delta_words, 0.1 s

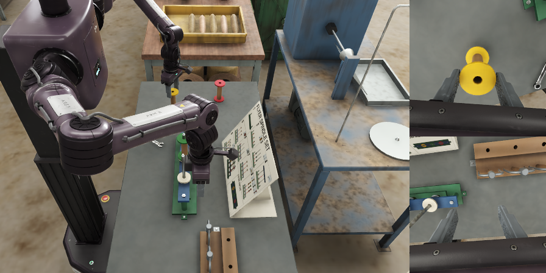R 2 814 596, 0 100 1, 1 1 -100, 62. L -133 977 1243, 0 100 0, -46 0 -89, 54. Base. Camera 1124, 1 72 70, 100 -2 0

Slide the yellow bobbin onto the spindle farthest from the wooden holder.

R left 1 up 1 away 1 tipaway 0 L left 1 away 1 tipaway 0 close 4 B511479500
